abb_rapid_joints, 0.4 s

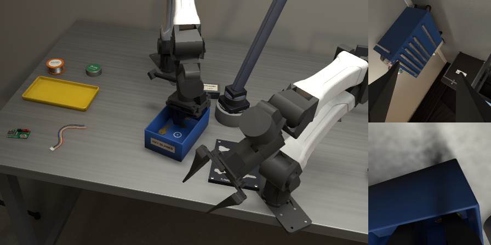R joints 72 8 119 47 84 -46, 162 -34 18, -7 14 -99, -88 -47 0, 18. L joints -15 -57 150 31 76 21, 284 305 128, 83 -1 -55, -26 87 -41, 75. Camera 589 763 796, -37 -66 -66, -89 45 5
T_ROB_R: MoveAbsJ [71.7,8.0,119.1,46.7,83.7,-46.3], vmax, fine, tool0;
T_ROB_R: g_MoveTo 18.0;
T_ROB_L: MoveAbsJ [-15.4,-57.0,150.1,31.5,76.4,20.6], vmax, fine, tool0;
T_ROB_L: g_MoveTo 75.0;

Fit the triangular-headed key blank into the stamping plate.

T_ROB_R: MoveAbsJ [71.7,8.0,119.3,46.5,83.7,-46.3], vmax, fine, tool0;
T_ROB_R: g_MoveTo 15.4;
